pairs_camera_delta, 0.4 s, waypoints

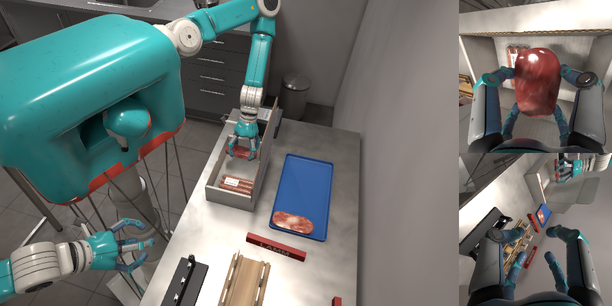R -203 204 693, 64 2 77, 76 -16 -63, 50, tips 0 -32 123, 31 0 123, 0 31 123, -31 0 123. L 50 -4 1106, -11 86 50, -48 -48 73, 84, tips 0 53 123, 45 0 123, 0 -44 123, -50 0 123. Base. Camera 915, 0 -68 -73

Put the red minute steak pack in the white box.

R: position x=+0 y=+0 z=+0 grip=+1 thumb thumb_x=+0 thumb_y=+0 thumb_z=+0 index index_x=+0 index_y=+0 index_z=+0 middle middle_x=+0 middle_y=+0 middle_z=+0 ring ring_x=+0 ring_y=+0 ring_z=+0 | L: position x=+10 y=+32 z=+54 rotation rx=+14.4 ry=+3.8 rz=-2.8 grip=-15 thumb thumb_x=+0 thumb_y=-7 thumb_z=+0 index index_x=-11 index_y=-2 index_z=-2 middle middle_x=-3 middle_y=+13 middle_z=-2 ring ring_x=+15 ring_y=-2 ring_z=-1 | base forward=+0 left=+0 turn_left=+0.0
